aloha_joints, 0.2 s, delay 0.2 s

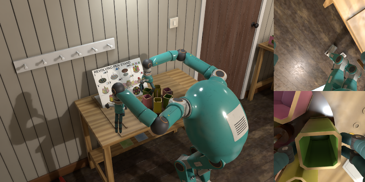R joints 139 28 -82 79 -71 89 -112, 480 101 913, 0 2 -100, 98 22 0, 59, tips 0 -38 146, 12 37 147, -12 38 147. L joints 116 141 -66 108 -65 110 -53, 262 548 1009, 0 0 -100, 61 -79 0, 126, tips 0 75 145, 12 -74 147, -12 -74 147. Torso joints 330. Base. Camera -673 1273 1998, 61 -57 -55, -69 -72 -3
[2.021, 2.467, -1.144, 1.883, -1.137, 1.917, -0.918, 1.00, 0.000, 0.075, 0.145, 0.012, -0.074, 0.147, -0.012, -0.074, 0.147, 2.421, 0.492, -1.431, 1.374, -1.234, 1.554, -1.963, 0.47, 0.000, -0.038, 0.146, 0.012, 0.037, 0.147, -0.012, 0.038, 0.147, 0.330, 0.000, 0.000, 0.000]

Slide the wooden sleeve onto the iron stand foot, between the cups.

[2.021, 2.467, -1.144, 1.883, -1.137, 1.917, -0.918, 1.00, 0.000, 0.075, 0.145, 0.012, -0.074, 0.147, -0.012, -0.074, 0.147, 2.421, 0.493, -1.431, 1.373, -1.234, 1.554, -1.963, 0.52, 0.000, -0.042, 0.146, 0.012, 0.041, 0.147, -0.012, 0.041, 0.147, 0.330, 0.000, 0.000, 0.000]
